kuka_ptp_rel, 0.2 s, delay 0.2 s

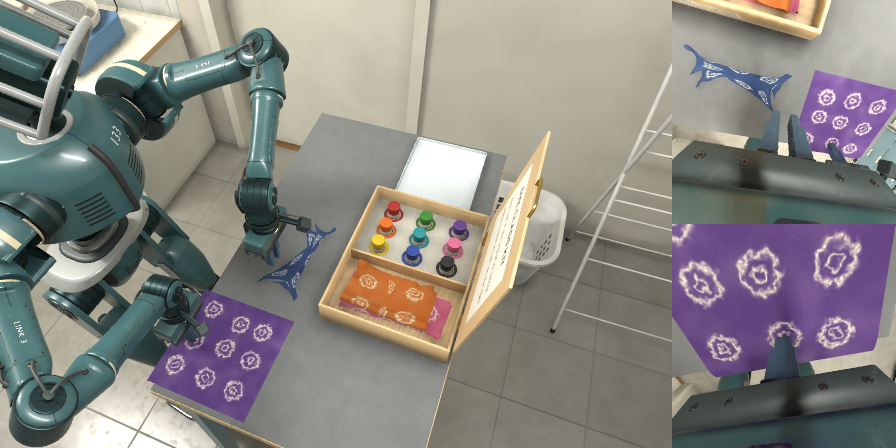R joints 81 38 -116 129 -116 71 -84, 283 -126 13, 0 0 -100, 1 -100 0, 0. L joints 113 20 -120 102 -71 66 -108, 426 61 158, -1 0 -100, -1 -100 0, 13. Torso joints 421. Base. Camera 837 -451 1091, -27 55 -79, 92 38 -5

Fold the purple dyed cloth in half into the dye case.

R: PTP_REL {A1 -0.13, A2 0.02, A3 -0.10, A4 0.42, A5 -0.34, A6 0.14, A7 0.45}
